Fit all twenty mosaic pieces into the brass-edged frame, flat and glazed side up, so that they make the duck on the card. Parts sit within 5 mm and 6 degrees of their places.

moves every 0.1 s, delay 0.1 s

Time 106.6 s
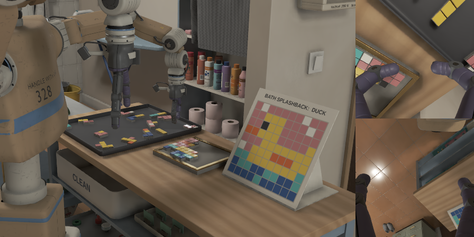C519 R474587510500600500506500600126t500426646i500574647e428514479 L504657700501600500523500597042t500530630i500471631e455564705

L475502529500535500500
L479509524500534500500e484510513
L482520519501534501500e492516507
L489526512501527500500e498517502
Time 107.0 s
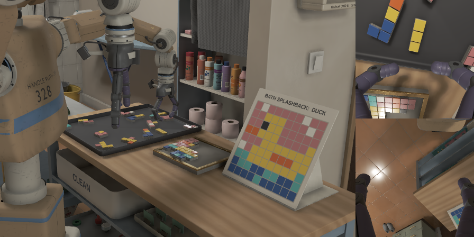C519 R474587510500600500506500600126t500426646i500574647e428514479 L494660712500600499568500573042t500530630i500471631e446566712

L495524505500517500500e503517499
L498518501500508500500e506512497
L499511499e505507497
L499505498e503502497
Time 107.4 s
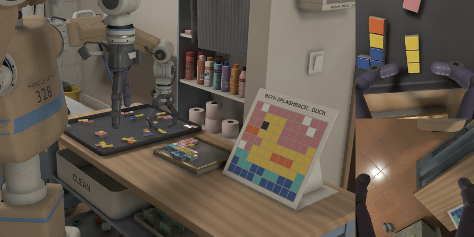C519 R475587510500600500506500600126t500426646i500574647e428515479 L493671715499600499583501555042t500530630i500471631e446572713

L499501499
hold
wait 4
L499498498
hold
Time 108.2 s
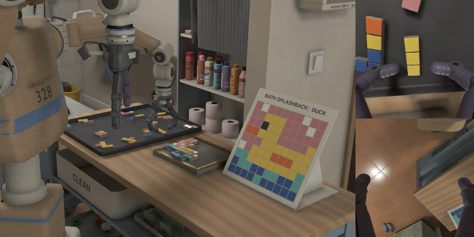C519 R475587510500600500506500600126t500426646i500574647e428515479 L493672715500600499583501556042t500530630i500471631e446573712

L499498499
hold
hold
L496498502t500494500i500505500
L493498505501499499500t500496499i500503499
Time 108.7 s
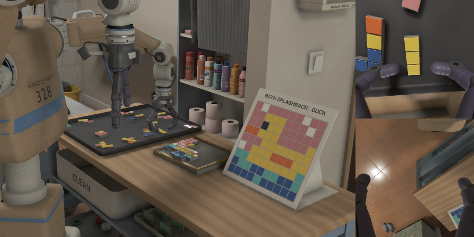C519 R475587510500600500506500600126t500426646i500574647e428515479 L493672715500600499583501556042t500530630i500471631e446573712

L494498504t500496500i500504500
L497498501500499500500t500499499i500502499
Lt500499500i500502500
Li500503499
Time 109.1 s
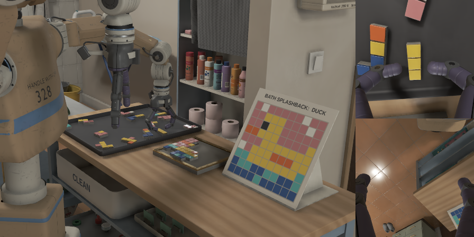C519 R474587510500600500506500600126t500426646i500574647e428515479 L491672716500600500582500557033t500525630i500475630e444573713

Lt500497500i500504500
L498501499t500496500i500504500
L498504499t500496500i500504501
Lt500497500i500504500
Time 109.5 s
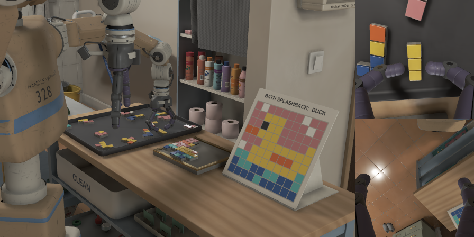C519 R475587510500600500506500600126t500426646i500574647e428515479 L491673716500600500582500557026t500522630i500479630e445573713

Lt500497500i500505500
L499498499t500497500i500505500
Lt500497500i500505500
Lt500497500i500505500
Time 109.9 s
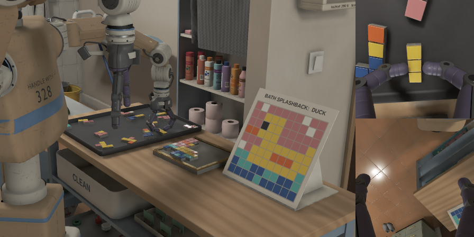C519 R475587510500600500506500600126t500426646i500574647e428515479 L491673716500600500582500557017t500518630i500485630e445574713

Lt500497500i500505500
Lt500499500i500502500
Lt500499499i500503498
Lt500497497i500506496
Lt500496497i500508495
hold
Lt500494498i500509496
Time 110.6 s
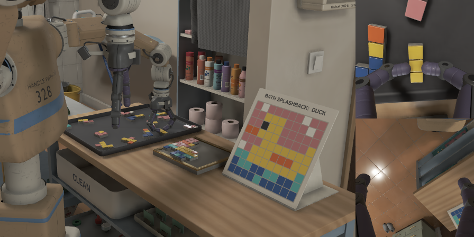C519 R475587510500600500506500600126t500426646i500574647e428515479 L491673716500600500582500557013t500517630i500487630e445574713

L499493499
L499487499500501500500
L499478499500506500500
L501470496500512500500
